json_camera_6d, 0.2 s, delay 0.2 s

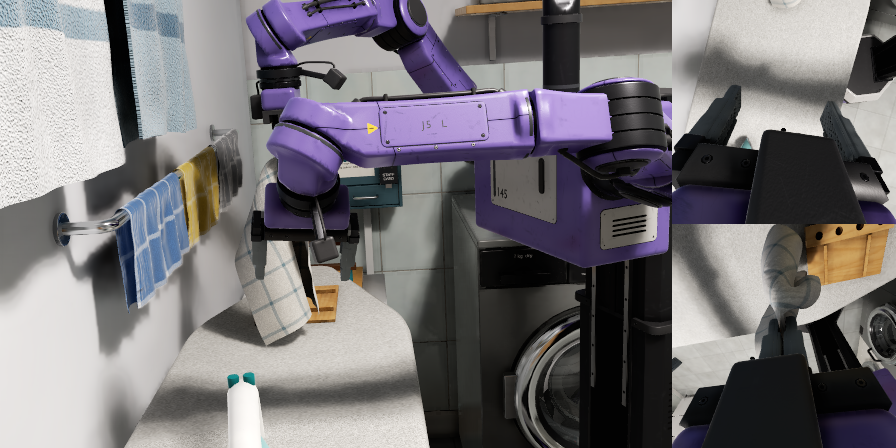R -76 -88 1208, 7 97 23, 6 -23 97, 6. L -41 52 962, -7 67 74, 100 2 8, 94. Base. Camera 612, -7 -97 -23
{"right": {"position": [-0.076, -0.088, 1.208], "rotation": [-0.996, 0.053, 0.069, 0.055, -0.230, 0.972], "gripper": 0.006}, "left": {"position": [-0.041, 0.052, 0.962], "rotation": [-0.036, -0.739, 0.672, 0.997, 0.023, 0.078], "gripper": 0.094}, "base": [0.000, 0.000, 0.000]}

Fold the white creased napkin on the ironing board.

{"right": {"position": [-0.076, -0.089, 1.208], "rotation": [-0.996, 0.053, 0.069, 0.055, -0.230, 0.972], "gripper": 0.006}, "left": {"position": [-0.048, 0.027, 0.971], "rotation": [-0.099, -0.896, 0.433, 0.995, -0.075, 0.071], "gripper": 0.094}, "base": [0.000, 0.000, 0.000]}
